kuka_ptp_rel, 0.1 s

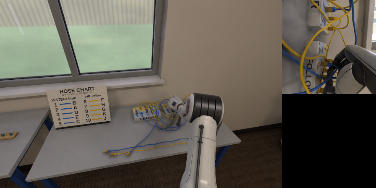R joints 26 45 92 134 31 137, 824 -324 68, 53 -62 -59, 80 60 9, 0, tips 22 53 155, 26 79 159, 9 65 89, -14 62 79, -32 59 72. Torso joints 469. Base. Camera 27 140 775, 82 -15 -56, -18 -98 0

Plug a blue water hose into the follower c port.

PTP_REL {A1 0.02, A2 0.11, A3 -1.23, A4 -3.95, A5 -2.11, A6 5.70}
